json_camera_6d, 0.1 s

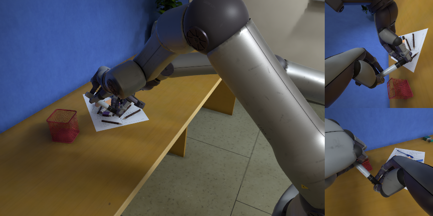R -155 6 896, -46 89 -7, -63 -27 73, 11, tips 14 36 136, 24 64 137, 5 62 138, -12 58 134. L -214 -38 840, -66 49 57, -5 73 -68, 11, tips 14 -35 137, 23 -63 138, 6 -62 137, -11 -28 71. Camera 611, 3 -84 -54
{"right": {"position": [-0.155, 0.006, 0.896], "rotation": [-0.627, -0.375, -0.683, -0.630, -0.272, 0.728], "gripper": 0.011, "thumb": [0.014, 0.036, 0.136], "index": [0.024, 0.064, 0.137], "middle": [0.005, 0.062, 0.138], "ring": [-0.012, 0.058, 0.134]}, "left": {"position": [-0.214, -0.038, 0.840], "rotation": [0.751, 0.475, 0.458, -0.048, 0.731, -0.681], "gripper": 0.011, "thumb": [0.014, -0.035, 0.137], "index": [0.023, -0.063, 0.138], "middle": [0.006, -0.062, 0.137], "ring": [-0.011, -0.028, 0.071]}}

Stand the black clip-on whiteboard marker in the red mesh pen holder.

{"right": {"position": [-0.158, 0.000, 0.891], "rotation": [-0.617, -0.382, -0.688, -0.632, -0.281, 0.723], "gripper": 0.000, "thumb": [0.021, 0.063, 0.125], "index": [0.023, 0.049, 0.132], "middle": [0.005, 0.050, 0.132], "ring": [-0.013, 0.058, 0.134]}, "left": {"position": [-0.209, -0.033, 0.844], "rotation": [0.762, 0.472, 0.444, -0.050, 0.726, -0.686], "gripper": 0.000, "thumb": [0.021, -0.067, 0.125], "index": [0.023, -0.046, 0.130], "middle": [0.005, -0.050, 0.131], "ring": [-0.011, -0.028, 0.070]}}
